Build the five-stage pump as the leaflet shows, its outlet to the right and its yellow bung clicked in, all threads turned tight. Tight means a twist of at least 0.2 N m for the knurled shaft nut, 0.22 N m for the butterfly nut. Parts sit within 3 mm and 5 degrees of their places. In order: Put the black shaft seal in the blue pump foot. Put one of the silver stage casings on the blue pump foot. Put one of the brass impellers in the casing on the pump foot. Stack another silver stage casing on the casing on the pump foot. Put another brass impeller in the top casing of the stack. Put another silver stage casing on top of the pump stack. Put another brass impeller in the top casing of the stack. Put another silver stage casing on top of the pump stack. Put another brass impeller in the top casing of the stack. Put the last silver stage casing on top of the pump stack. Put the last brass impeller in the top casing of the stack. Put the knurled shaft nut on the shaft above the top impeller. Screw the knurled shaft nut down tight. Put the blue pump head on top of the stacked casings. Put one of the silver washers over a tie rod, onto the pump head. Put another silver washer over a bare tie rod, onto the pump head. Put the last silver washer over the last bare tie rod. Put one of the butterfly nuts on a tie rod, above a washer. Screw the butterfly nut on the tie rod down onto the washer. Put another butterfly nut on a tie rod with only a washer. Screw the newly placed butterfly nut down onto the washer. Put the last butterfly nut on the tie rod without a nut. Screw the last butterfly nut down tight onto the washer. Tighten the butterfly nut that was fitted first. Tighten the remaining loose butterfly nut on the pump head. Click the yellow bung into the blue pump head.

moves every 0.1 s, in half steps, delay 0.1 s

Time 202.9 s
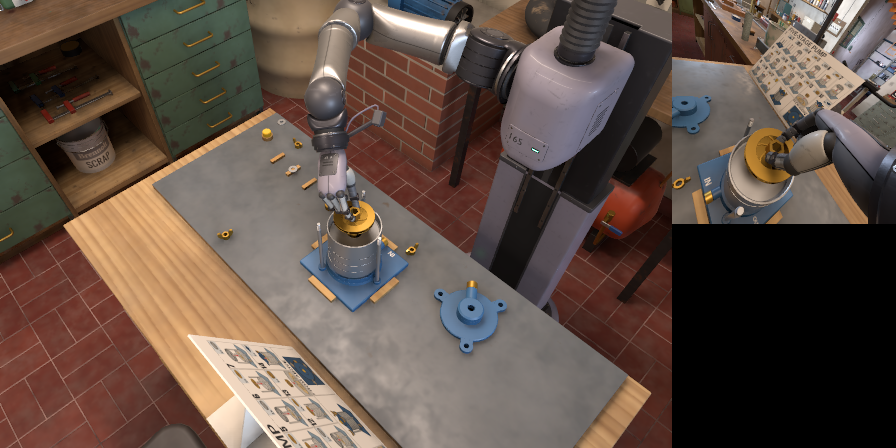C551 R503678396535593486470497405007t513525605i513553605m506537554r491536548e507643498

hold
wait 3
R502510502502504502500
R502522502502506502500
R502530502502506502500
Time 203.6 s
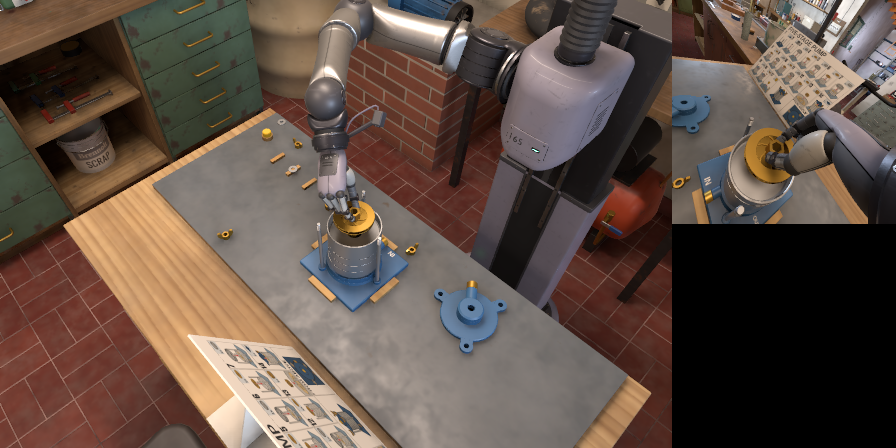C551 R503678397535593487469498405007t513525605i513553605m506537554r491536548e507643498

R502530502
R502526502t502508498
R502522500500502500500
R502514500
